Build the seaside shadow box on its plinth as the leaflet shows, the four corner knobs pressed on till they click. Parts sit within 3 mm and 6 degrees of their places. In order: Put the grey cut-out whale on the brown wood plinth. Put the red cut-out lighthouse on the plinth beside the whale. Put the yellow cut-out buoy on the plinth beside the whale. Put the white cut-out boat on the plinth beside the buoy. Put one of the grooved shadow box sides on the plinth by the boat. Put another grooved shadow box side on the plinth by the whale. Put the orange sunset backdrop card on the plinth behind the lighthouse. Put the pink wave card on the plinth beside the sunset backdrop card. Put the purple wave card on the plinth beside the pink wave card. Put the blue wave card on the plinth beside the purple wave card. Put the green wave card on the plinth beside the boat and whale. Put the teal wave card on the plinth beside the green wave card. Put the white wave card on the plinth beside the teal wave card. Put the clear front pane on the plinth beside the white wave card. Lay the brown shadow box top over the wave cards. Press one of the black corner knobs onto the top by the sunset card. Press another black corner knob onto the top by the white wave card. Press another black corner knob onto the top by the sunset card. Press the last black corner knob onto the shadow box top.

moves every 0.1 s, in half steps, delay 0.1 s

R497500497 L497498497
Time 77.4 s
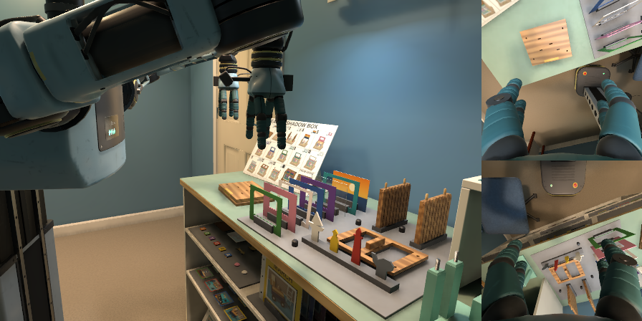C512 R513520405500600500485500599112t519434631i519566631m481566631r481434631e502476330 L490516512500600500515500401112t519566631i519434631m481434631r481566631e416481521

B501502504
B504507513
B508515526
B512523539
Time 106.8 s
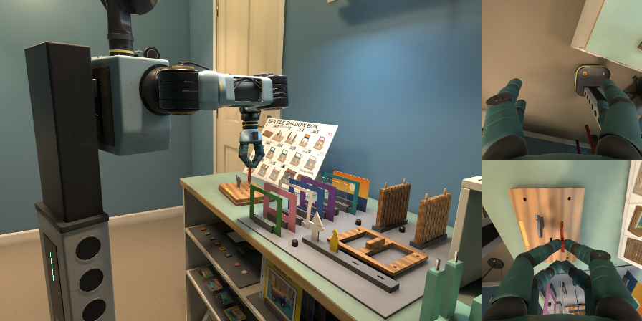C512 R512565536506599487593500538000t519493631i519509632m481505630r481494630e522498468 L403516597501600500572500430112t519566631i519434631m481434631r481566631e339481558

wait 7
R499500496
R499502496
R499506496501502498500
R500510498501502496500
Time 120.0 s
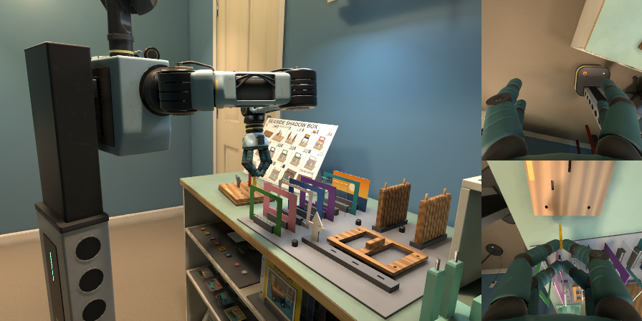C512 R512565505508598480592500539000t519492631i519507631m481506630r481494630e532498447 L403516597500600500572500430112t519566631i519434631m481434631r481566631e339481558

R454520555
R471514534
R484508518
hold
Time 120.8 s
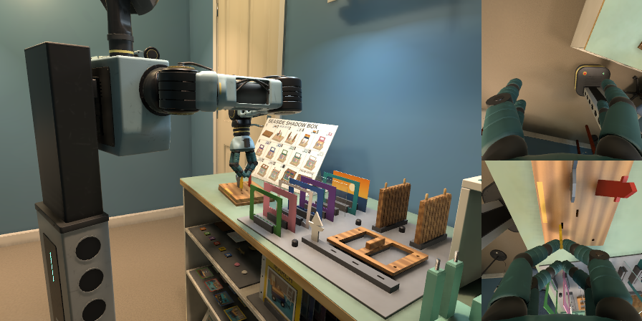C512 R504569515508598480593501538000t519492631i519507631m481506630r481494630e529500456 L403516596500600500572500430112t519566631i519434631m481434631r481566631e339481558

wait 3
R503498495
hold
hold
Rt500506498i500488494
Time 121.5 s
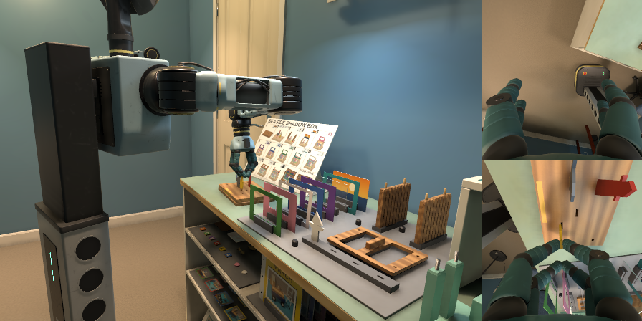C512 R505569515508598481593500538000t519492631i519507631m481506630r481494630e529500456 L403516597501600500572500430112t519566631i519434631m481434631r481566631e339481558

R500500498
hold
hold
hold
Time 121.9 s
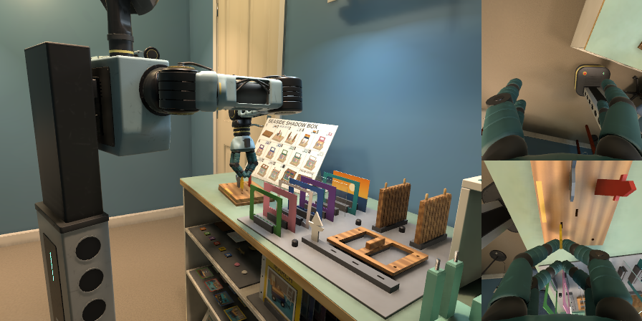C512 R505569515508598481593500538000t519491631i519507631m481506630r481494630e529500456 L403516597501600500572500430112t519566631i519434631m481434631r481566631e339481558

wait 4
R500502498501500498500
R500506498
R500510498501500496500
R501512496
R501512496e499498502
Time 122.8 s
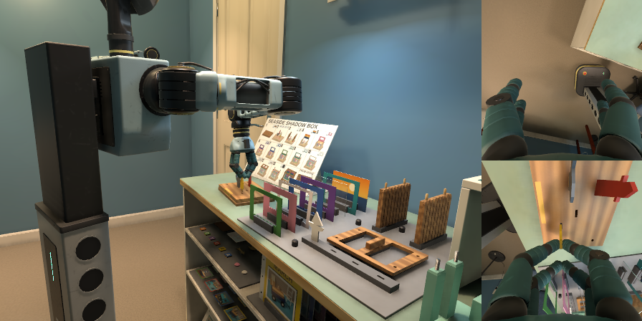C512 R505570515509598481593499538000t519491631i519507631m481506630r481494630e529501456 L403516597501600500572500430112t519566631i519434631m481434631r481566631e339481558

R501510496
R500510498
R500508498
hold
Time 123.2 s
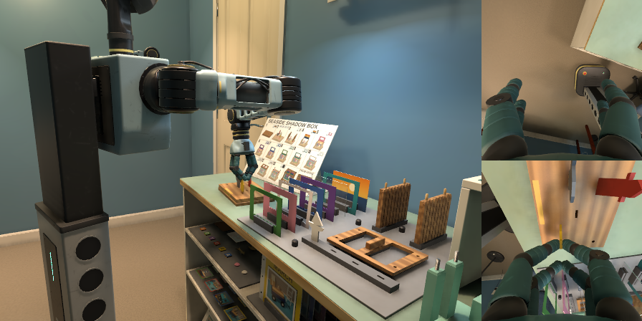C512 R505572515510598481593498538000t519491631i519507631m481506630r481494630e529501456 L403516596501600500572499430112t519566631i519434631m481434631r481566631e339481558

hold
hold
R499502496
R499506496
R500508498
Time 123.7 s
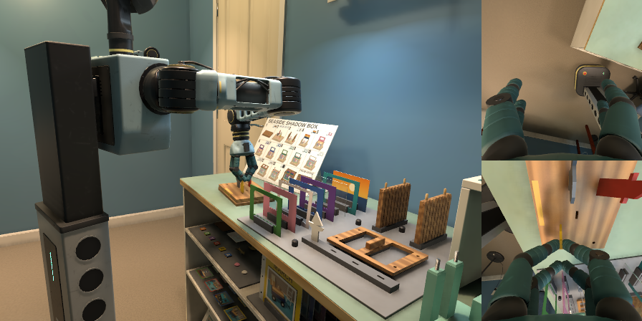C512 R505573515510598481593498538000t519491631i519507631m481506630r481494630e529501456 L403516597501600500572500430112t519566631i519434631m481434631r481566631e339481558

R501508498
hold
hold
hold
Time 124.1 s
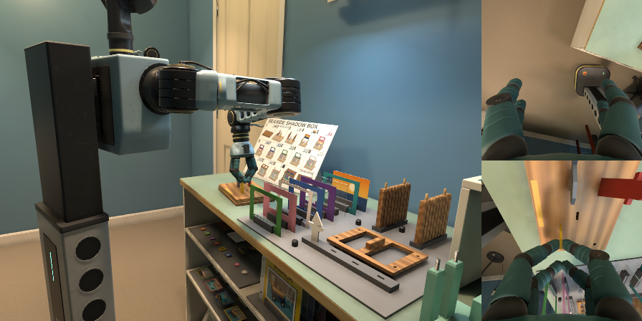C512 R505574515510598481593498538000t519491631i519507631m481506630r481494630e528502457 L403516597501600500572500430112t519566631i519434631m481434631r481566631e339481558

Rt500505498i500492496m500494497r500506497
Rt500502499i500497499m500498499r500502499
Rt500499500i500501500m500501500r500499500
Rt500497500i500503500m500503500r500497500
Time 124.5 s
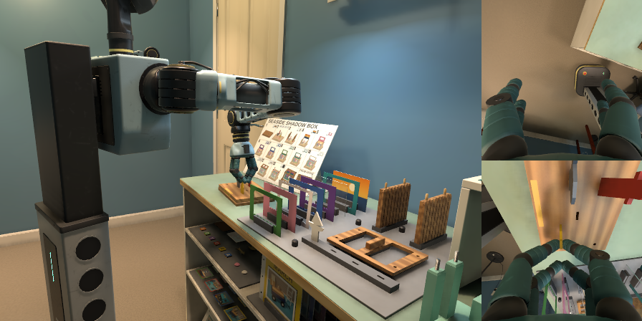C512 R505574515510598481593498538000t519491631i519508631m481507630r481494630e528502457 L403516597501600500572500430112t519566631i519434631m481434631r481566631e339481558

Rt500495500i500505500m500505500r500495500
Rt500494500i500508499m500506500r500494500
Rt500497500i500505500r500495501
Rm500504501r500496501
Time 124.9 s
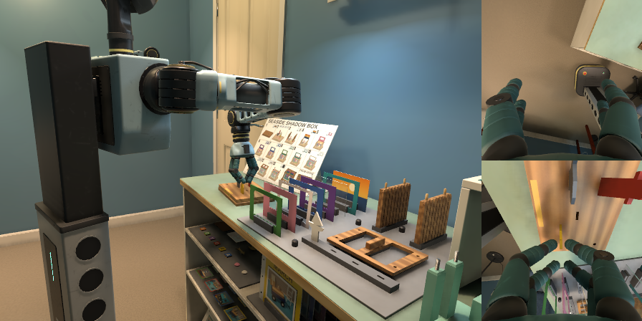C512 R505574515510598481593498538013t519485631i519514631m481512630r481488630e528502457 L403516597500600500572500430112t519566631i519434631m481434631r481566631e339481558

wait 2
R500496498
R499490496
R502478491
R506466484
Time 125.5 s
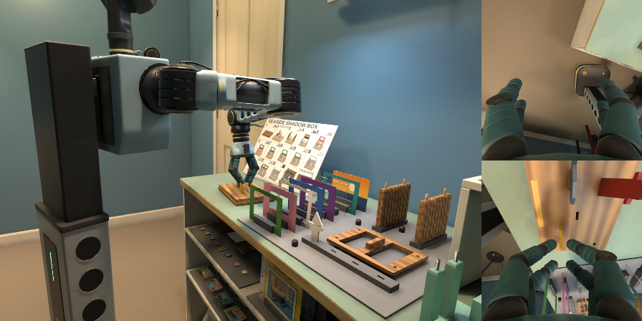C512 R505573515510598481593498538014t519485631i519515631m481514631r481486631e528502457 L403516597501600500572500430112t519566631i519434631m481434631r481566631e339481558

R517454467
R527448450498498499500
R540450428496496499500
R548456410496494499500
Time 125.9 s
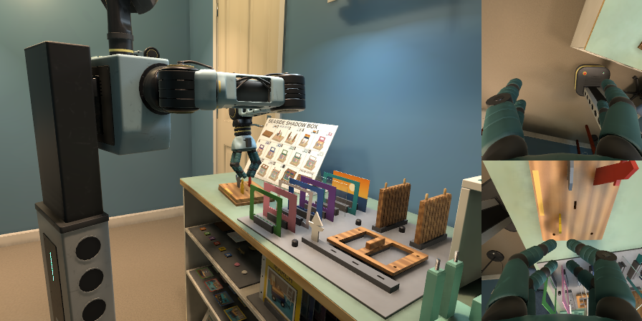C512 R507567511510598481592498538014t519485631i519515631m481514631r481486631e531498451 L403516597501600500572499430112t519566631i519434631m481434631r481566631e339481558

R556466393494494500500e524480397
R560472384493494498500e518482388
R563478381493494498500e509488380
R563480379493494498500e500490376
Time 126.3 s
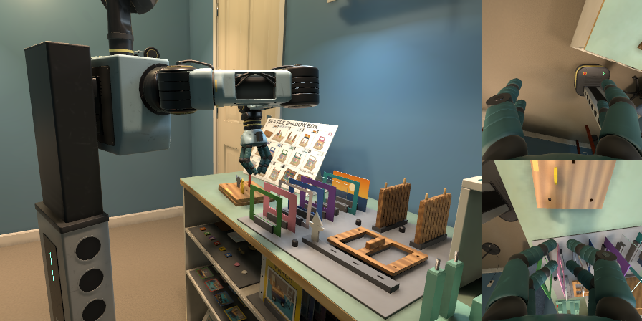C512 R516560494512597480591498542014t519485631i519515631m481514631r481486631e535495434 L403516596501600500572499430112t519566631i519434631m481434631r481566631e339481558

R563486379494494500500
R563488379491494498500
R565494379491494498500
R565498379491494498500
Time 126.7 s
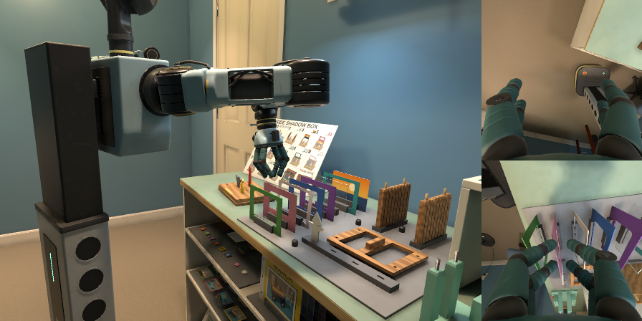C512 R528557472514596477589498545014t519485631i519515631m481514631r481486631e533495407 L403516596501600500572499430112t519566631i519434631m481434631r481566631e339481558

R565504379491494498500
R563506379493494498500
R561514380493494498500
R561520382493494498500
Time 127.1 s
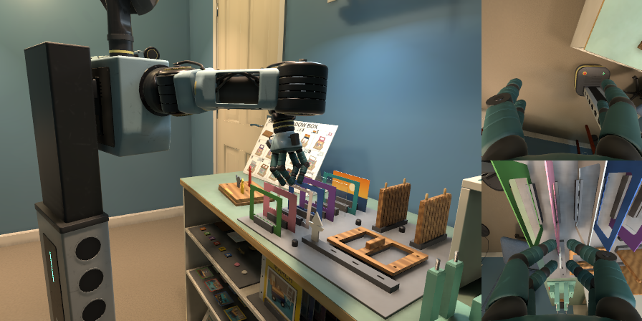C512 R538557454515596475588499548014t519485631i519515631m481514631r481486631e527497392 L403516596501600500572499430112t519566631i519434631m481434631r481566631e339481558

R557526389493494498500
R552530401493494498500
R540528420
R531522441496496499500
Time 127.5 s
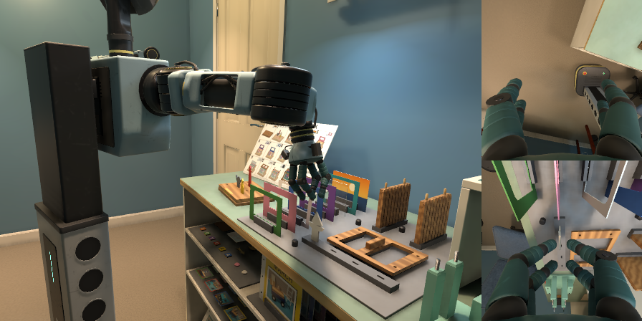C512 R549562433517595473586500552014t519485631i519515631m481515631r481486631e514500376 L403516596501600500572500430112t519566631i519434631m481434631r481566631e339481558

R518514463496498499500
R511508479
hold
hold
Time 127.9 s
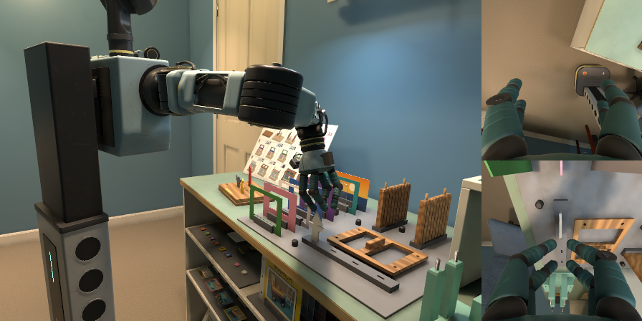C512 R552564427517594471585500553014t519485631i519515631m481515631r481486631e512501374 L403516596500600500572500430112t519566631i519434631m481434631r481566631e339481558

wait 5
R498500500
hold
hold
hold
R496502499
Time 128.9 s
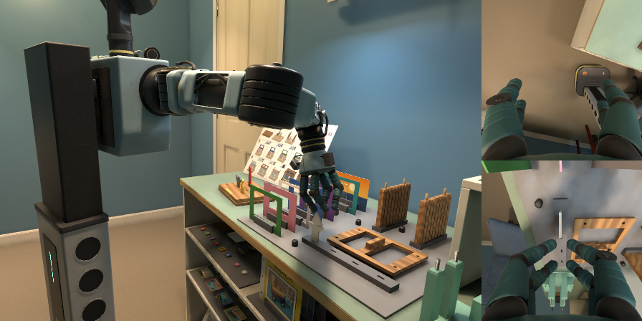C512 R552565427518594471585500553014t519485631i519515631m481515631r481486631e512501374 L403516596500600500572500430112t519566631i519434631m481434631r481566631e339481558

R496508499
R496518499
R496528501
R496532501
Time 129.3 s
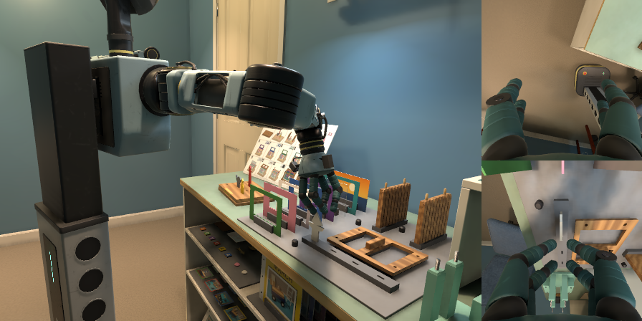C512 R552567427518594470585500553014t519485631i519515631m481515631r481486631e513500375 L403516596500600500572500430112t519566631i519434631m481434631r481566631e339481558

R496532499
R498524499
R498514499
hold
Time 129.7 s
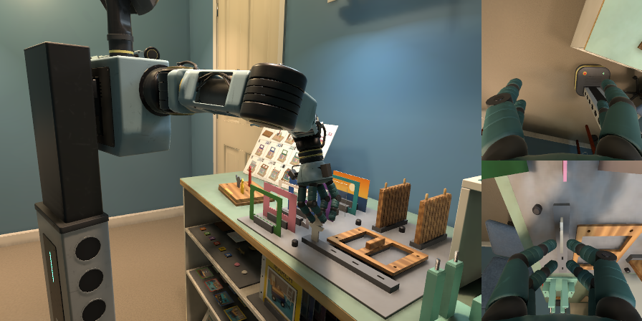C512 R552572428518594470585501553014t519485631i519515631m481515631r481486631e514500375 L403516596500600500572500430112t519566631i519434631m481434631r481566631e339481558

R498502499
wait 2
Rt500505500i500494500m500494500r500505500
hold
Rt500505500i500494500m500494500r500505500
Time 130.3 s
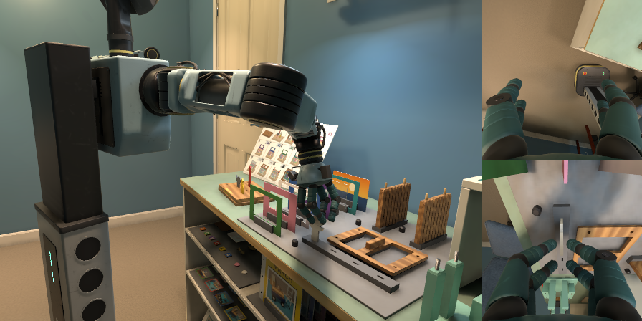C512 R552572428518594471585500553009t519488631i519513631m481512631r481487631e514501375 L403516596500600500572500430112t519566631i519434631m481434631r481566631e339481558

Rt500505500i500494500m500494500r500506500
Rt500505500i500494500m500495500r500505500
Rt500501499i500497499m500498499r500502499
Rt500504498i500492496m500494497r500506497
